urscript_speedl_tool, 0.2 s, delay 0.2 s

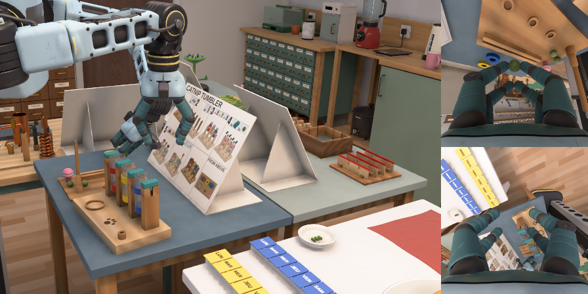R -100 331 909, 0 100 1, -99 0 -12, 45, tips 18 -31 131, 19 30 131, -19 31 131, -19 -30 131. L -280 550 1386, -53 78 34, -50 4 -86, 16, tips 18 16 131, 19 -16 131, -19 -8 129, -19 7 129. Base. Camera 661, 1 36 93, 100 -4 0

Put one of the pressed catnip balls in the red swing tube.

speedl(in_tool([0.000, 0.000, 0.000, 0.00, 0.00, 0.00]), a=5) # right
rq_move(151) # right
set_thumb([0.000, 0.000, 0.000]) # right
set_index([0.000, 0.000, 0.000]) # right
set_middle([0.000, 0.000, 0.000]) # right
set_ring([0.000, 0.000, 0.000]) # right
speedl(in_tool([-0.019, 0.182, -0.149, -0.47, 0.20, -0.60]), a=5) # left
rq_move(254) # left
set_thumb([0.000, -0.008, -0.005]) # left
set_index([0.000, 0.015, -0.005]) # left
set_middle([0.000, 0.008, -0.006]) # left
set_ring([0.000, -0.008, -0.006]) # left
set_base([0.000, 0.000, 0.00])
